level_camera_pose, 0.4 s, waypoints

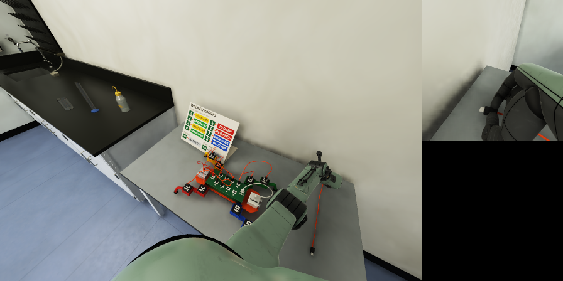R 673 755 453, 21 87 45, 89 3 -46, 0, tips 22 41 128, 24 69 131, 8 53 79, -14 49 71. Base. Head -24 44. Camera 788, 0 69 72, 100 0 0
R668689363521587545589503454000t500500500i500500500m500500500r500500500 B500500500 E500500

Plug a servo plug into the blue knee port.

R668678363521587545589503454000t501504499i501495498m500500497r500501497
